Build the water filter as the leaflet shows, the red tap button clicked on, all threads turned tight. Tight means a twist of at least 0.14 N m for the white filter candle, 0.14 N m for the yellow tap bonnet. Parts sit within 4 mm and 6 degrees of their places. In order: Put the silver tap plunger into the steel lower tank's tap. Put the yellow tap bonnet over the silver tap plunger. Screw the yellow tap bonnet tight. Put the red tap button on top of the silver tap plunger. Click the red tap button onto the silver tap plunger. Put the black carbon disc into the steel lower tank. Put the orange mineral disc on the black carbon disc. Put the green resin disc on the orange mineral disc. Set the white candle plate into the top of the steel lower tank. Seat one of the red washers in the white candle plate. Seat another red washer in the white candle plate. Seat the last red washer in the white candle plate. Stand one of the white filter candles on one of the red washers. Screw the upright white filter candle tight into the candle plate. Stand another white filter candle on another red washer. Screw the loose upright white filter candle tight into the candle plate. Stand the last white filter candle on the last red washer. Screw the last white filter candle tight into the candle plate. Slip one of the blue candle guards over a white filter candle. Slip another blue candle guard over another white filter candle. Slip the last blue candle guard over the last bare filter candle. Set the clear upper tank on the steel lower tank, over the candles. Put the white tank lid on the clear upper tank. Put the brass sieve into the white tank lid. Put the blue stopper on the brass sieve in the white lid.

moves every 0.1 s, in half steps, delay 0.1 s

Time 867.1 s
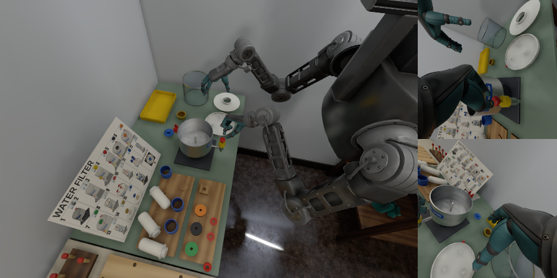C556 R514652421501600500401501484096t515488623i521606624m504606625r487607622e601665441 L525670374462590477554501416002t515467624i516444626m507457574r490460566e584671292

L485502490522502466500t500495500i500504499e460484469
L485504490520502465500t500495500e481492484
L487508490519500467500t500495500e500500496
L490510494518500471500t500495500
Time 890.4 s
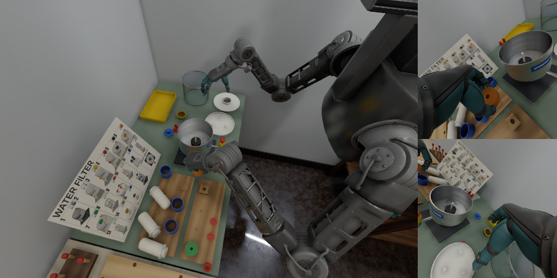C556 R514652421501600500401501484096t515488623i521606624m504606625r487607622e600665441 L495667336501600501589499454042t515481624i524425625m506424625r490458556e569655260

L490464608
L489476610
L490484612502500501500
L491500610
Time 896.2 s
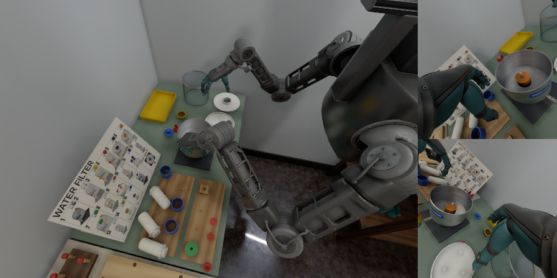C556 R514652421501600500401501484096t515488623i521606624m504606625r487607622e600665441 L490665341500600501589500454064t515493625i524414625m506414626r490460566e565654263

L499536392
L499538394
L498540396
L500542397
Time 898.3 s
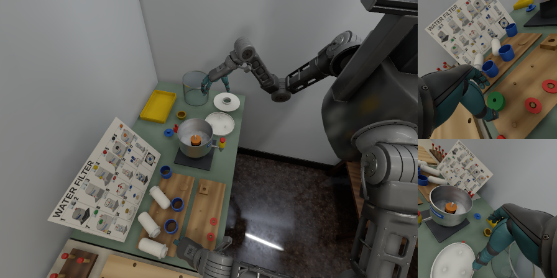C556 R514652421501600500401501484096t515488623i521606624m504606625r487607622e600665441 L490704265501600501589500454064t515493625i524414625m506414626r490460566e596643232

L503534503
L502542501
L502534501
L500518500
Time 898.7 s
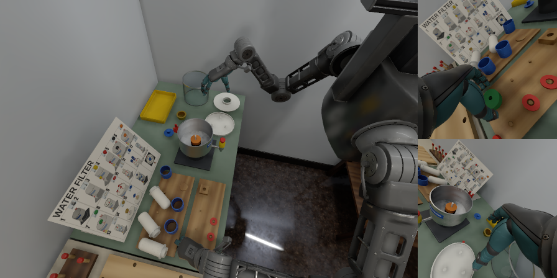C556 R514652421501600500401501484096t515488623i521606624m504606625r487607622e600665441 L490711265501600500588499453064t515493625i524414625m506414626r490460566e596645234

L500506500
hold
hold
L500500500t500495500i500506500m500506500
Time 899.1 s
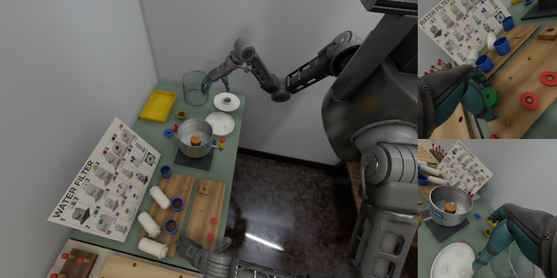C556 R514652421501600500401501484096t515488623i521606624m504606625r487607622e600665441 L490713265501600500588499453064t515493625i524414625m506414626r490460566e596646234

Lt500489500i500512500m500512500
Lt500489500i500512500m500512500
Lt500490500i500505500m500506500
Lt500502500i500505500m500500499
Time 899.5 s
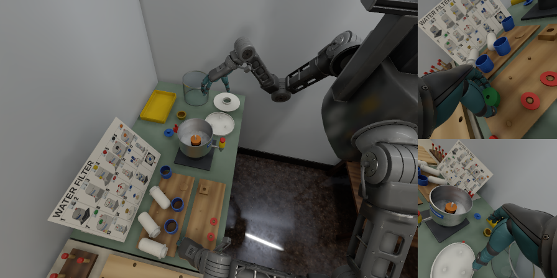C556 R514652421501600500401501484096t515488623i521606624m504606625r487607622e600665441 L490713265501600500588499453044t515483625i524425626m506424626r490460566e596646234

Lt500497499i500502500m500503499r500500499
Lt500491498i499505499m500506498r500500497
Lt501485497i499506498m500508498
Lt501486498i499506499r500500497
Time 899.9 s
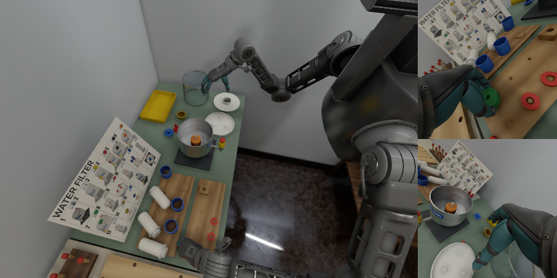C556 R514652421501600500401501484096t515488623i521606624m504606625r487607622e600665441 L490713265501600500588499453043t515483624i524426625m506425625r490460564e596646234

Lt501485498i500508499m500508499r500500497
Lt501486498r500500497
Lr500500497
Li499507499m499508498r500499497
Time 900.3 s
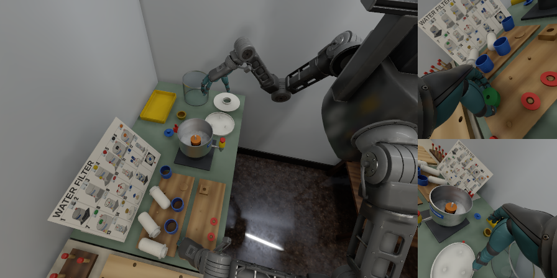C556 R514652421501600500401501484096t515488623i521606624m504606625r487607622e600665441 L490713265501600500588499453042t515483624i524427625m507425626r490460560e596646234

L500498500
L499478502
L499454504r500499498
L499428513
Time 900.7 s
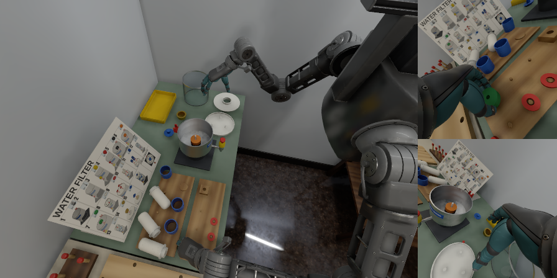C556 R514652421501600500401501484096t515488623i521606624m504606625r487607622e600665441 L490708265501600500588499453042t515483624i524427626m506425626r490459558e596644233

L500412528
L501408548r500499499
L499412564
L501420575
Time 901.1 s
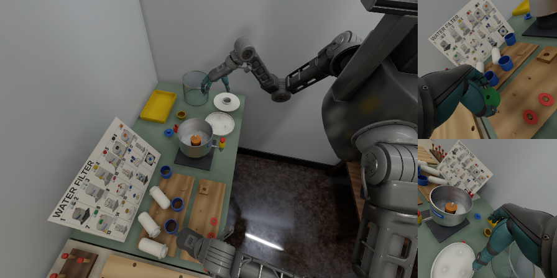C556 R514652421501600500401501484096t515488623i521606624m504606625r487607622e600665441 L490690274501600500588499453042t515483624i524427626m506425626r490457556e595640230

L501428584
L501438591
L501444595
L500450599
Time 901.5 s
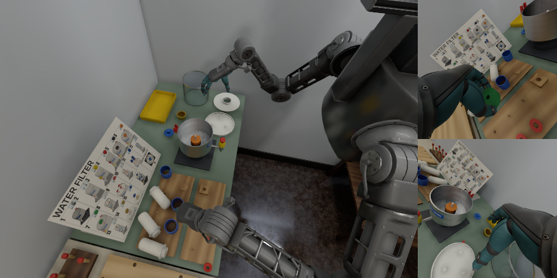C556 R514652421501600500401501484096t515488623i521606624m504606625r487607622e600665441 L491677292501600500588499453042t515483624i524427626m506425626r490457556e587641233

L499454601e449530547
L500460603502500501500
L501464606
L501468606
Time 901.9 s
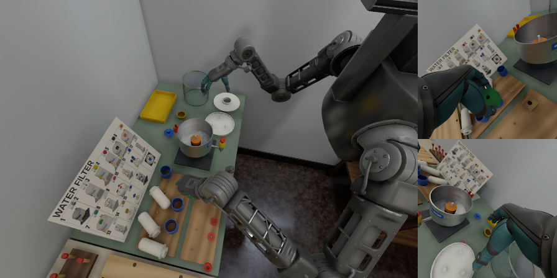C556 R514652421501600500401501484096t515488623i521606624m504606625r487607622e600665441 L491668313501600500588499453042t515483624i524427626m506425626r490457556e576647244

L501470606
L503476608
L503482608
L502486610
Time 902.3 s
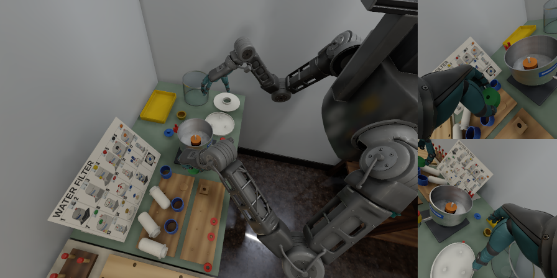C556 R514652421501600500401501484096t515488623i521606624m504606625r487607622e600665441 L491664333501600500588499453042t515483624i524427626m506425626r490457556e567650255

L502490610
L502496610
L502502610
L503512608
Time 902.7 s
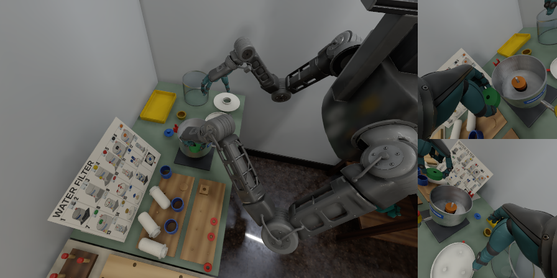C556 R514652421501600500401501484096t515488623i521606624m504606625r487607622e600665441 L491662355501600500588499453042t515483624i524427626m506425626r490457556e557652272

L502522604
L502538587
L502548565
L502548537
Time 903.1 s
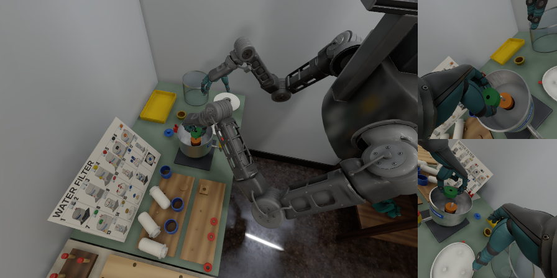C556 R514652421501600500401501484096t515488623i521606624m504606625r487607622e600665441 L492669376501600500588499453042t515483624i524427626m506425626r490457556e554654291

L502538518
L500522504
hold
hold
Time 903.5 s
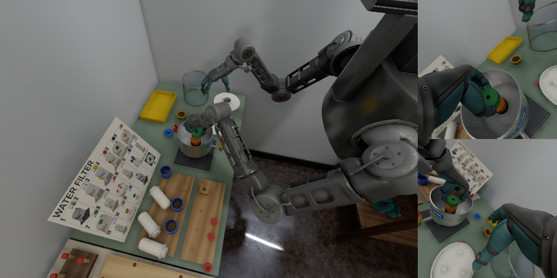C556 R514652421501600500401501484096t515488623i521606624m504606625r487607622e600665441 L492674379501600500588500453042t515483624i524427626m506425626r490457556e555655292

hold
hold
L494502500497500501500
L490506498
L492508499
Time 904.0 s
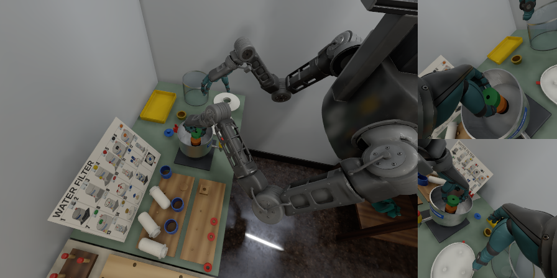C556 R514652421501600500401501484096t515488623i521606624m504606625r487607622e601665441 L491675379500600499588500453042t515483624i524427626m506425626r490457556e555655292

L496510499
L500514500
L500520500
L500528500
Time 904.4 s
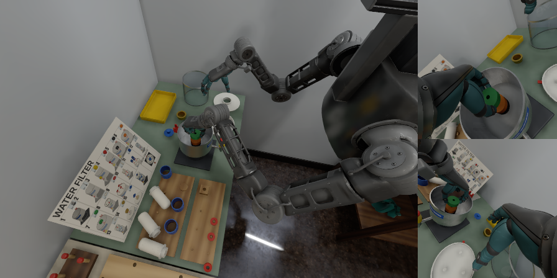C556 R514652421501600500401501484096t515488623i521606624m504606625r487607622e601665441 L490677379500600499588500453042t515483624i524427626m506425626r490457556e555655292

L500536500
L500530500
L500518500
L500508500
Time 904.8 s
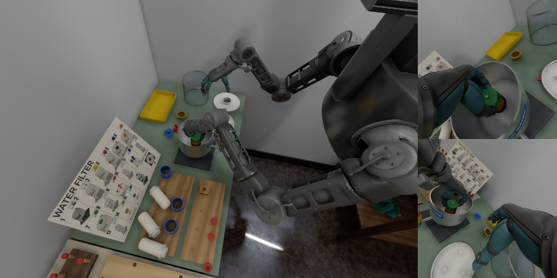C556 R514652421501600500401501484096t515488623i521606624m504606625r487607622e601665441 L490683379500600499588499453042t515483624i524427626m506425626r490457556e557657291

Lt500486498m501508498
hold
hold
Lt500493499i499504499m500504499
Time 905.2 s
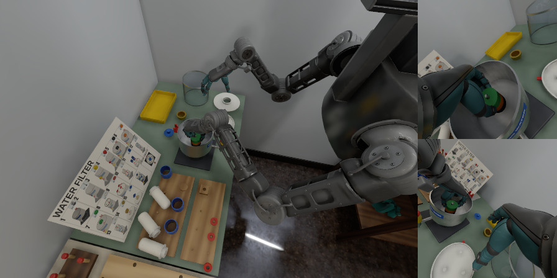C556 R514652421501600500401501484096t515488623i521606624m504606625r487607622e601665441 L490684379500600499588500453042t515483624i524427626m507425625r490457556e557657291

Lt501500500i500499500m499500500
Lt500502500i500497500m499498500
Lt500504500i500495500m499496500
Lt500507500i500490500m500491500r500501502
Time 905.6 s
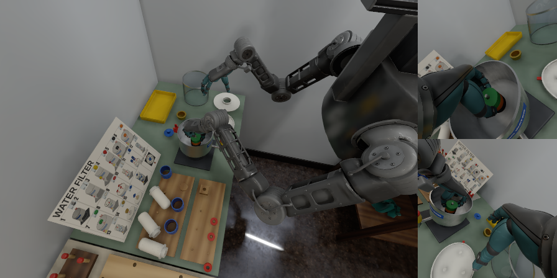C556 R514652421501600500401501484096t515488623i521606624m504606625r487607622e601665441 L490684379500600499588500453047t515486624i524424626m506423626r490457556e557657291

Lt500505500i500492500m500493500r500501505
Lr500501505
Li500499500r500501506
Lr500501505
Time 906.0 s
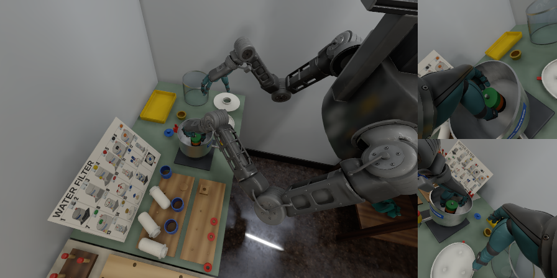C556 R514652421501600500401501484096t515488623i521606624m504606625r487607622e601665441 L490684379500600499588500453059t515490624i524416626m506416626r490458561e557657291

Lt500499500r500501504
Lt500499500
hold
Lr500500501
L500486500
L500460500
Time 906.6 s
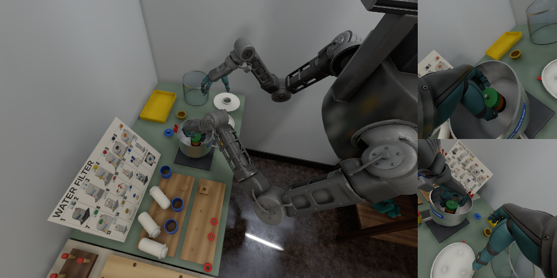C556 R514652421501600500401501484096t515488623i521606624m504606625r487607622e601665441 L490684379500600499588499453059t515490624i524416626m506416626r490460566e557657291

L498446499
L500450500
L500466500
hold
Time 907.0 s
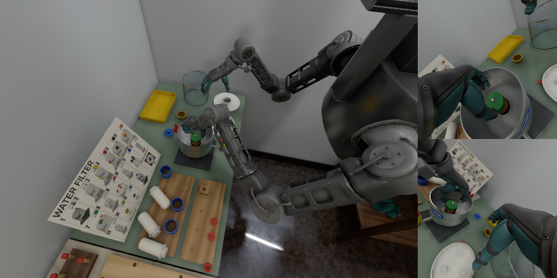C556 R514652421501600500401501484096t515488623i521606624m504606625r487607622e601665441 L490674379500600499588500453059t515490624i524416626m506416626r490460566e555655292

hold
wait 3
Lt500501500i500499500m500501500
Lt500505501i498494501m499512496
Lt500513501i495486501m499530480
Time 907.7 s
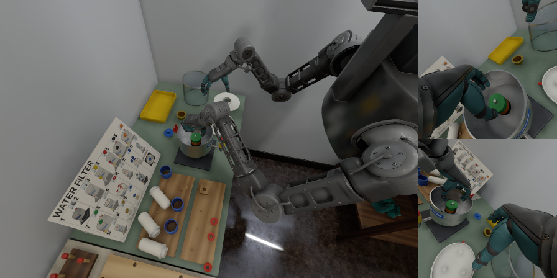C556 R514652421501600500401501484096t515488623i521606624m504606625r487607622e601665441 L490673379500600499588500453059t515490624i524416626m506417625r490460566e554654293

Lt500518499i493482498m500535462
Lt500516498i493486497m501525460
Lt500510498m501510474
hold
